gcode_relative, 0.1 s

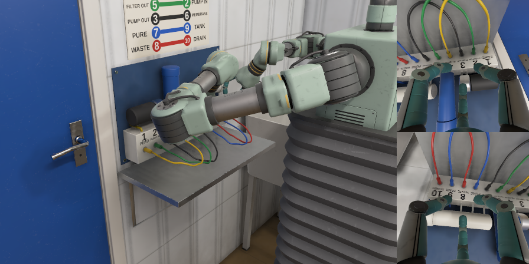R 534 -112 212, 61 0 -79, 31 92 23, 48, tips 0 -32 147, 28 16 147, -28 16 147. L 537 149 212, 61 0 -79, -29 93 -22, 48, tips 0 32 147, 28 -16 146, -28 -16 146. Base. Camera -231 987 628, 60 -70 -39, -76 -65 -1

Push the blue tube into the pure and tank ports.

M2
